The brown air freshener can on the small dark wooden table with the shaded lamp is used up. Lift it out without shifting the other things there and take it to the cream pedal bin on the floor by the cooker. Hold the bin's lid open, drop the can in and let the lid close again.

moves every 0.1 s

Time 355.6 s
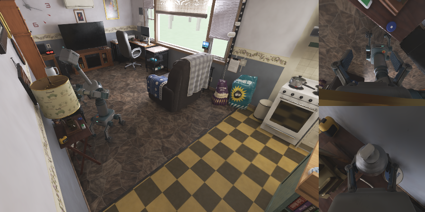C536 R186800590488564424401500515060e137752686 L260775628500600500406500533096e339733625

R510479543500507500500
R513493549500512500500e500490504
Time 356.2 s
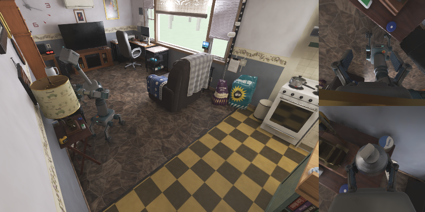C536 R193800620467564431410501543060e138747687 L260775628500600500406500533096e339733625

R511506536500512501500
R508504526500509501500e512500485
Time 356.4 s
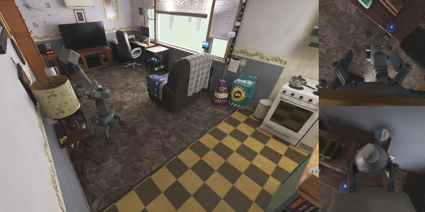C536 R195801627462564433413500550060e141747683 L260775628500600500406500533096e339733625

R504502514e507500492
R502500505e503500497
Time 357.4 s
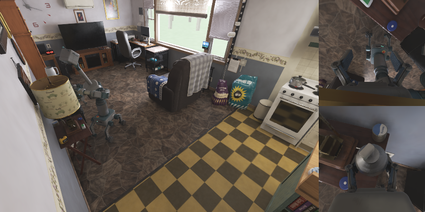C536 R198803631460564435415501553060e145746682 L262776630500600500406500533096e341734626

B470526502
B463534503
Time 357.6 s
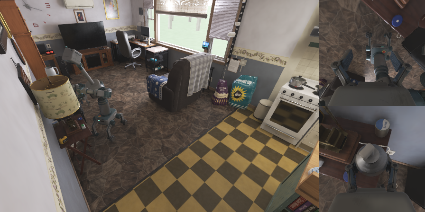C536 R207802636460564434415501552060e152746685 L270775635500600500405500533096e348734630

B457539504
B453541504
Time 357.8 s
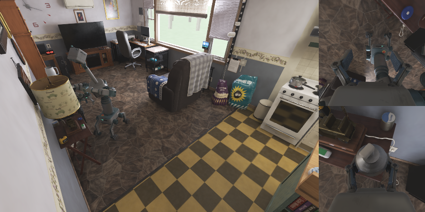C536 R220802641460564434415500552060e164746689 L284776640500600500405500532096e361734637

B452540504
B454539504
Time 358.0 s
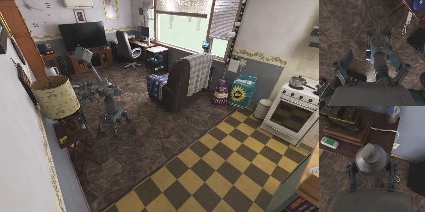C536 R233802648460564434414500551060e176746696 L297775648499600500405499531096e373734644

B458535504
R498499500 B465530503
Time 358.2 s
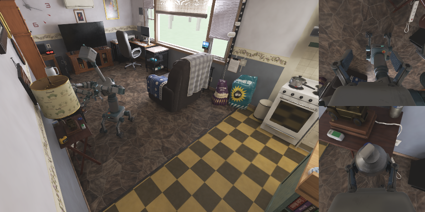C536 R243802653461564434414500551060e186746702 L307775654499600500405499531096e383733651

B473523503
B483515502
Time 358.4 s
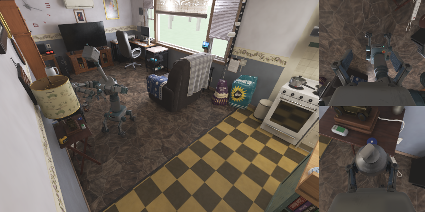C536 R250802657461564434414500551060e193746706 L314775657499600500405499531096e390733655

B493506501
B500504502
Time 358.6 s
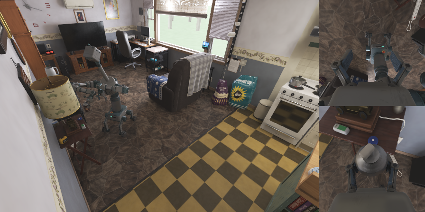C536 R251802657461564434414500551060e195746708 L315775658499600500405499530096e392733657

B502509504
B502518506
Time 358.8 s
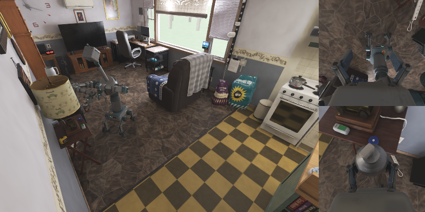C536 R251803656462564433413501550060e196746707 L315775657500600500405500530096e394733656

B501526508
B502533511
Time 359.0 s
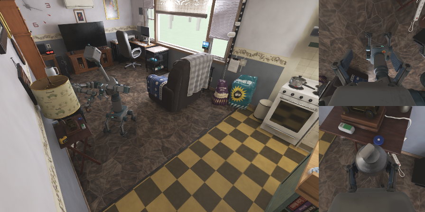C536 R259802653463564433413501549060e202746703 L323775655500600500404500529096e401734656

B502539513
B503545515
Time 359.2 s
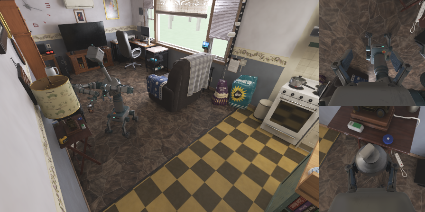C536 R270802648464564432412500547060e212746697 L334775652500600500404500526096e412734654

R502498501 B503549517
B503554520
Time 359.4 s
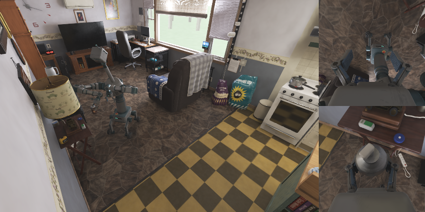C536 R284802643466564431410500544060e224746690 L348775648500600500403500524096e425734653

B503558521
L501498501 B503563522
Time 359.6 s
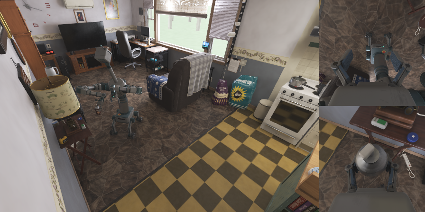C536 R300802638468564430409500542060e238746683 L364775645500600500402500521096e440734652

B503566524
B503569525
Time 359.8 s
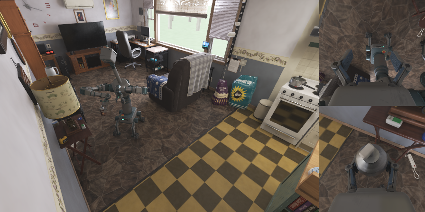C536 R319802632471564429408500538060e255746676 L382775641500600500401500517096e457734651

B503571526
B503573526
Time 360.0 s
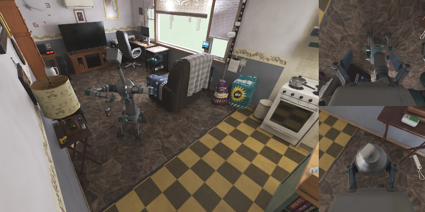C536 R339802627474564428406500535060e273746668 L402775639500600500401500513096e476734652

B504573526
B504572526
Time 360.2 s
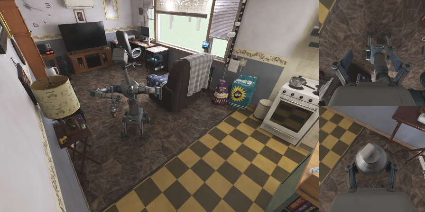C536 R360802622476564427405500531060e291746661 L422775637500600500400500509096e495734652

B503571525
B503570525
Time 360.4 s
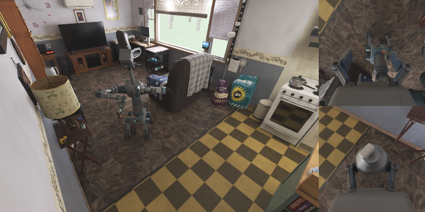C536 R380802619479564426404500527060e310746655 L441775635500600500400500506096e514733654

B504567524
B504564523
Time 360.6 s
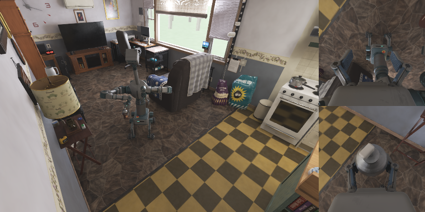C536 R399802616482564425403500524060e328746649 L460775635499600500400499502096e532733656

B503560522
B502556520
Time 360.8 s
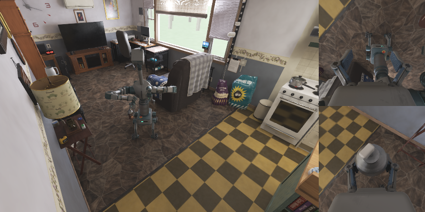C536 R412802614483564425402500521060e344746645 L473776635499600500400499499096e548734658

B502551518
B503545516
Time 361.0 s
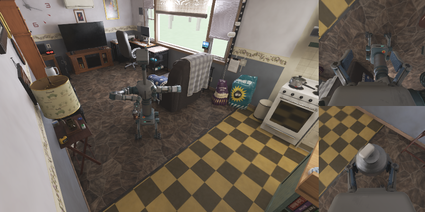C536 R430802613486564424402500518060e358746642 L490775636499600500400499496096e561733661

B503539514
B502532512
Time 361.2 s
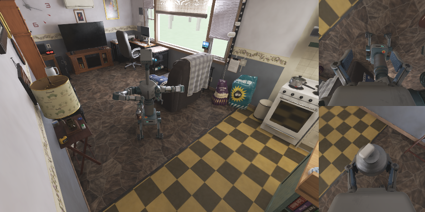C536 R441802612487564424401500516060e369746640 L500776636499600500400499494096e571733663

B501526509
B501519507
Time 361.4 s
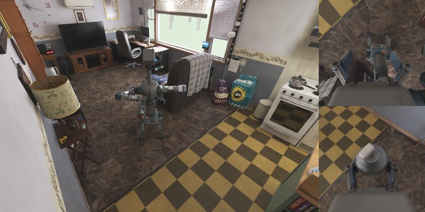C536 R448802612488564424401500515060e376746639 L507775637499600500400499493096e578733664

B501512504
hold
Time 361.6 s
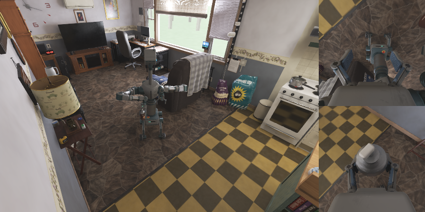C536 R450802612489564424401500514060e379746638 L509775637499600500400499492096e582733665

B501502502
B502504503
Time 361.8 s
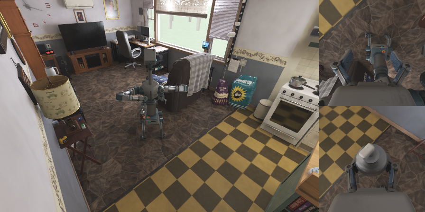C536 R450802612490564424401500514060e380746638 L509775637500600500400500492096e582733665

B504509505
B505513507
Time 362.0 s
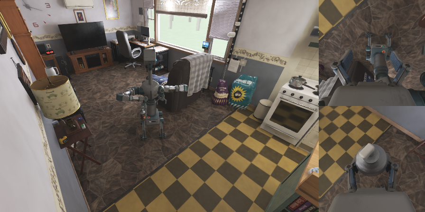C536 R453802611490564424401501513060e383746636 L511775636500600500400500491096e585733666

B507517510
B508520512
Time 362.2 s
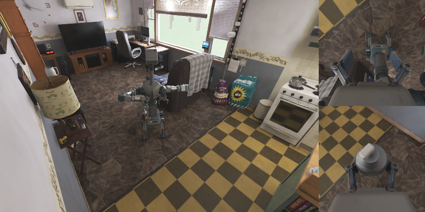C536 R457802610491564424401500512060e388746634 L516775636500600500401500490096e590734666

B510523513
B512526515
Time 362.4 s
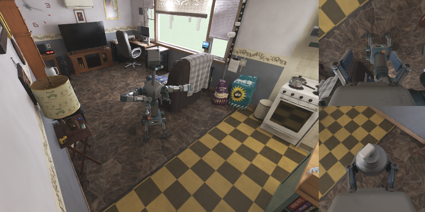C536 R468802607493564423400500510060e396746631 L526775635500600500401500487096e597734667

B513529518
B514532520
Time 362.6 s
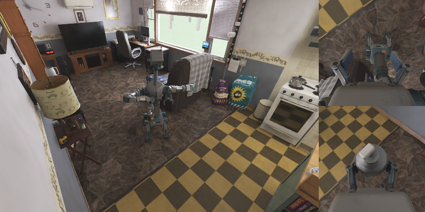C536 R478802605495564423400500507060e405746626 L535775634500600500401500485096e605734668

B515535522
B516539524
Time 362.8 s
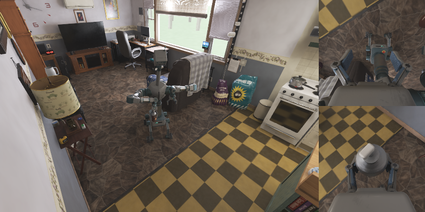C536 R491802603498564423400500503060e417746622 L547775634500600500402500481096e615734670

B518542526
B519545527
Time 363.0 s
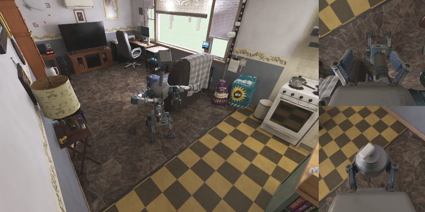C536 R506802600501564423400500499060e431746617 L561775634500600500403500477096e627734673

B520548529
B521551531
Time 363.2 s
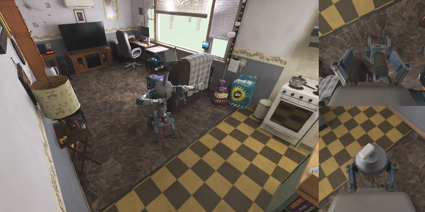C536 R523802599504564423400500495060e447746612 L576775634500600500404500473096e640734676

B522553532
B523555533
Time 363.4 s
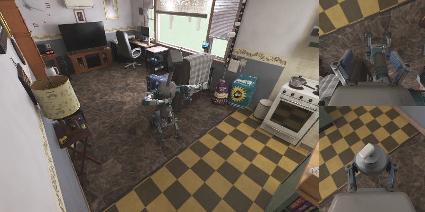C536 R542802598508564424401500490060e465746607 L594775636500600500405500468096e655734681

B523557535
B524560536
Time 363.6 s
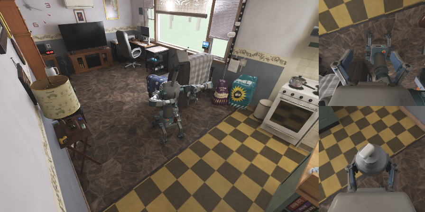C536 R563802597512564424401500485060e484746603 L612775638500600500407500463096e670734686

B525562537
B526563539
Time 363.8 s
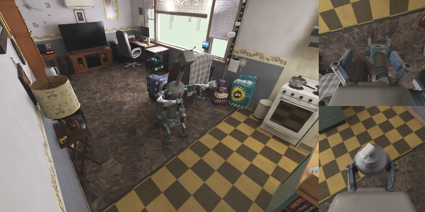C536 R585802599516564425402500479060e506746600 L631775642500600500409500458096e687734693

B526565540
B527566540
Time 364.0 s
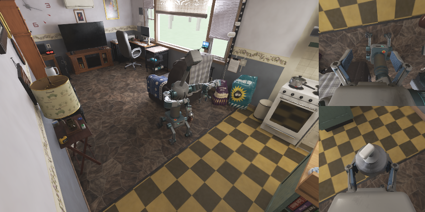C536 R608802601521564426404500473060e529746597 L652775648500600500412500453096e704734702

B528568541
B528569542
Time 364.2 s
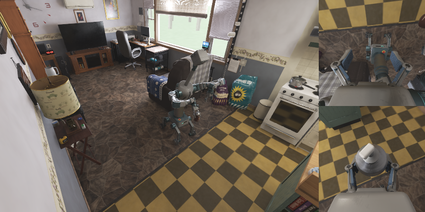C536 R632802605525564427406500467060e553746596 L673775654500600500415500447096e721734711

B528570542
B528570542
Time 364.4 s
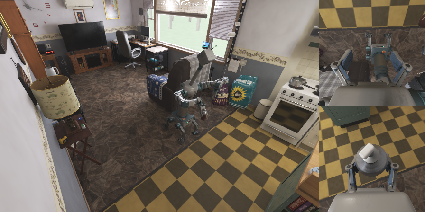C536 R656802611530564429408500461060e577746597 L694775662500600500419500442096e738734723

B528570543
B528571543
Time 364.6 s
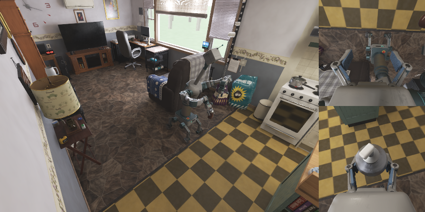C536 R679802618534564431410500455060e602746599 L714775672500600500422500437096e754734735

B529571543
B529571543
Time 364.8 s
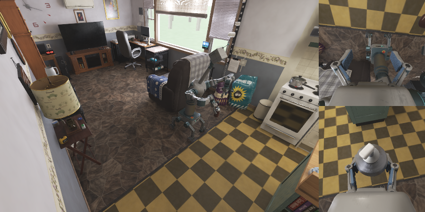C536 R697802625538564433413500451060e627746603 L729775680500600500426500433096e770734748

B529571543
B529571544
